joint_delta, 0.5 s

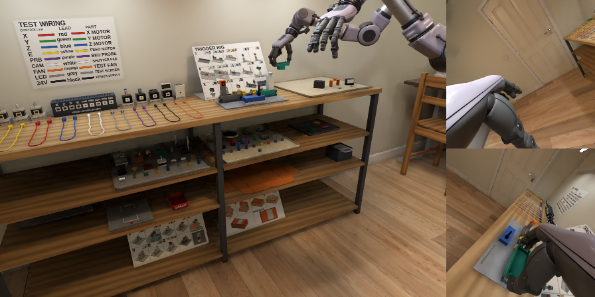R joints 26 9 86 28 -81 -29, 602 -277 1028, -1 1 -100, 86 51 0, 61, tips 15 10 124, 24 86 126, 5 86 125, -12 42 56, -28 40 51. L joints 10 16 130 155 106 -144, 472 334 1141, 12 23 -97, -62 -74 -25, 96, tips 15 12 123, 26 -105 124, 5 -106 125, -16 -106 122, -40 -102 103. Torso joints 701. Base. Camera 586 1286 1236, 19 -90 -39, -98 -19 -5

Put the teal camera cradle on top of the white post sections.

R605495309499575447485t503533493i499484499m500484497r500500500l500500500 L501500500501501500500 B500500500
